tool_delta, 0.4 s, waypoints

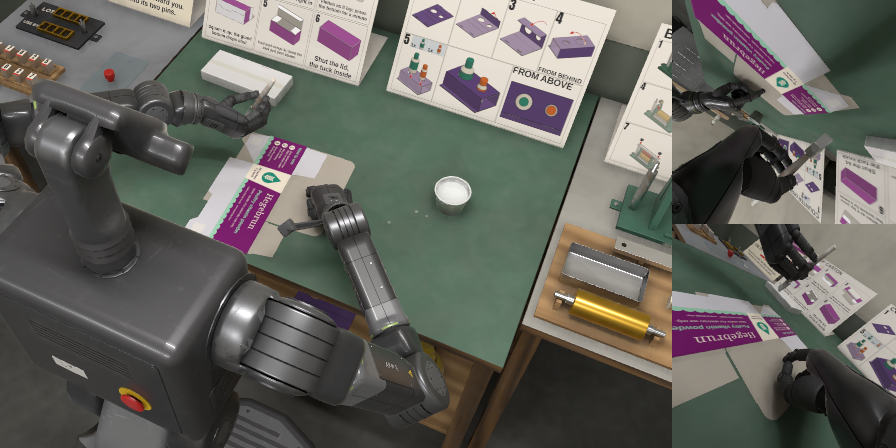R -17 1181 873, -9 98 19, -15 -21 97, 0, tips 32 78 95, 28 110 122, 5 40 64, -10 38 59, -22 37 54. L -144 1033 1061, 64 5 77, -61 -58 55, 8, tips 15 -34 125, 21 -58 125, 4 -57 125, -12 -53 121, -28 -54 109. Base. Camera 1976, 1 81 59, 100 -1 0

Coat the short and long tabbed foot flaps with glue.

R500498503502500500500t500500501i500495501m500500500r500500500l500500500 L524474495504489510492t499488496i500507497m500505498r500502499 B500500500
